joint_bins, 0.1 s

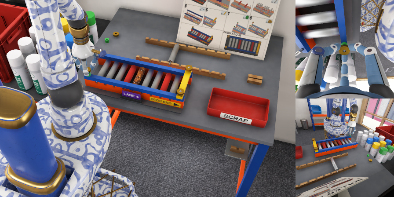R joints -53 9 -35 140 10 33 -138, 327 93 102, -1 0 -100, -84 54 1, 23, tips 0 -20 147, 17 10 146, -17 9 146. Torso joints 538. Base. Camera -529 -518 1077, 61 25 -75, 36 -93 -1

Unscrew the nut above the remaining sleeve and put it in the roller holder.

135 127 136 128 125 128 92 15 128 128 128 128 128 128 128 128 128 128 128 128 128
